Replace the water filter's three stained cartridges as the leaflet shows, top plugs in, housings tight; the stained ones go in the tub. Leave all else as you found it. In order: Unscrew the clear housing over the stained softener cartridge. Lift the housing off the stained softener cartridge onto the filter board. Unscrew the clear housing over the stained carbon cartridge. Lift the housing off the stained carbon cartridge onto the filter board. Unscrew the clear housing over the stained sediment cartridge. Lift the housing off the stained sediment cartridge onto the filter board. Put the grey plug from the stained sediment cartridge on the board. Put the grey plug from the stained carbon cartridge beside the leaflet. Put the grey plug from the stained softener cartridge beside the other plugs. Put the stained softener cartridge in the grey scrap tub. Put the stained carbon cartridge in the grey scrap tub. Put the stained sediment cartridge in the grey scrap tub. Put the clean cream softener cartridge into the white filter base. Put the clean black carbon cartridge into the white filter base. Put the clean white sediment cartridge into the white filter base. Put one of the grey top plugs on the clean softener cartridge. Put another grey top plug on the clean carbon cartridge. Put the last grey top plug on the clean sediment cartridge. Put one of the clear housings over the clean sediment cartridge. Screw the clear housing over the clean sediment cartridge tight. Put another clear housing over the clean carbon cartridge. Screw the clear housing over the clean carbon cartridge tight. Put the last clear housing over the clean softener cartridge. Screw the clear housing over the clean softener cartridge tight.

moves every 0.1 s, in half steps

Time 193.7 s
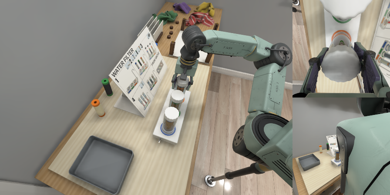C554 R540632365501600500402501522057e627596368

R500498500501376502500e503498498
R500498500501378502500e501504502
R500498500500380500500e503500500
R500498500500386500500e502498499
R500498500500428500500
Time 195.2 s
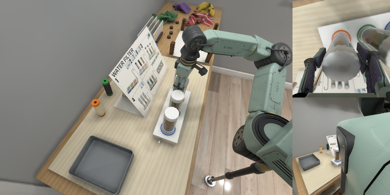C554 R540631365500600500444501417069e627595368

R500500500500594500500
R500500500500616500500
R500500500500618503500e510470480
R501500502501622502500e506496495
R500500500500620500500e502506503
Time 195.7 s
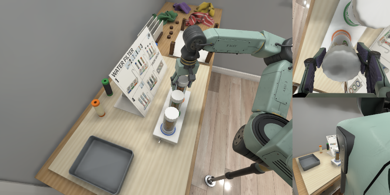C554 R541631365500600500400500502069e629587363

R500500500498620501500e500496497
R500500500500620500500e503496498
R500500500500622500500e500506503
R500502500500622500500e499508506
R500500500500618500500e503496498
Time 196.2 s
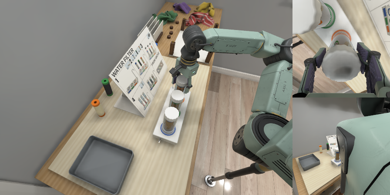C554 R541631365500600500457500590069e629587363

R500500500500622500500e500496497
R500500500500620500500e500506503
R500500500500620500500e501508504
R500500500501620502500e502496496
R499500498500622500500e502494496
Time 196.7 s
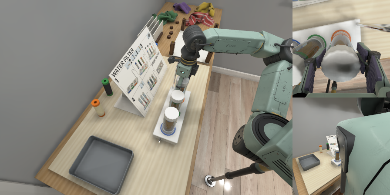C554 R541631365500600500563500578069e629587363

R499500498500618500500e500500500
R500500500500620500500e499508506
R500500500500620500500e502498499
R500500500500624500500e500496497
R500500500500620500500e500500500
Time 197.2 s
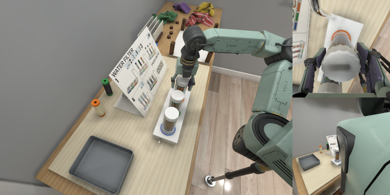C554 R541631365500600500598500479069e629586363

R500500500500612500479e504492495
R500500500500570500500
R500500500500526500500
hold
hold
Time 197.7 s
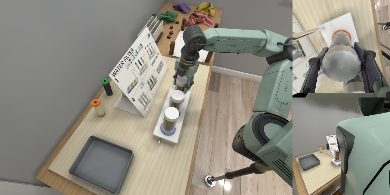C554 R540631365500600500573500432057e630584362

hold
hold
hold
R503500500500492500500
R503500500500450500500
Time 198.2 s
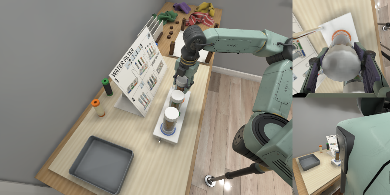C554 R540631365500600500574500433057e630585362

R503500500500406500500
R502500499500384500500e485562536
R501500502500376500500e490540523
R501500502500376500500e496516508
R501500502500380500500e498508504
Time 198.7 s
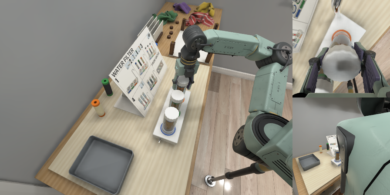C554 R540631365500600500597500526057e628594368

R501500502500378500500e500500500
R501500502500380500500e502496499
R501500502500378500500e501504502
R501500502500376500500e497504502
R500500500501382502500e502500499
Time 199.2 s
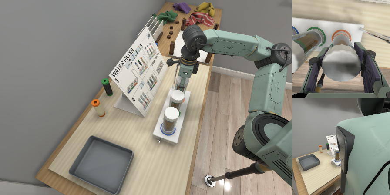C554 R541631365500600499518500598057e627595368

R500500500501382502500e502500499
R500500500500380500500e498502501
R500500500500380500500e502496499
R500500500500378500500e502496499
R500500500501378502500e498504501
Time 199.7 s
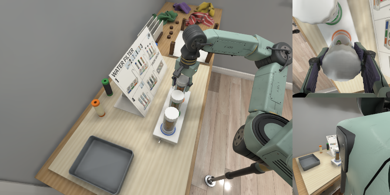C554 R541631365500600499420501560057e627595368

R500500500501382502500e500502500
R500498500501380502500e500496497
R500498500501378502500e500502500
R500498500501378502500e503504500
R500498500500380500500e502498499
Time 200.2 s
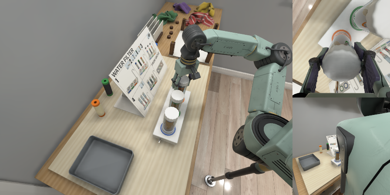C554 R541631365501600500411500455057e627595368

R502498499500388500500e500506503
R502500499500428500500
R502500499500472500500
hold
hold
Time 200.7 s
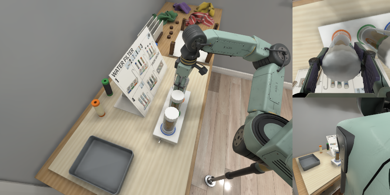C554 R540631365500600500446500416057e626597369

R502500499500500500512
hold
hold
hold
hold
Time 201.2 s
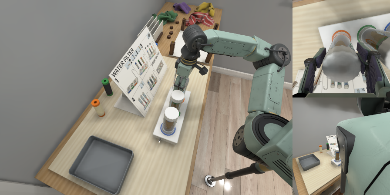C554 R541631365500600500447500415069e627597369

hold
R500500500500524500500
R500500500500570500500
R500498500500602500500e514444469
R500498500500612500500
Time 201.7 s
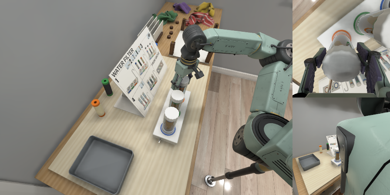C554 R541631365501600500411501455069e628590365

R500500500498612501500e508470481
R500500500500614503500e503500498
R500500500501614502500e501508504
R500500500500612500500e499498498
R500500500500612500500e499498498
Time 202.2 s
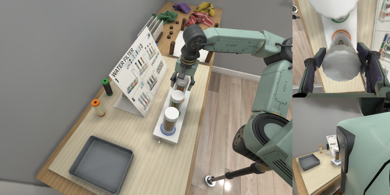C554 R541631365500600500416500555069e629586363

R500500500500612500500e500500500
R500500500498612501500e500500500
R500502500498612501500e501504502
R500500500500616500500e498506504
R500500500500612500500e500494497
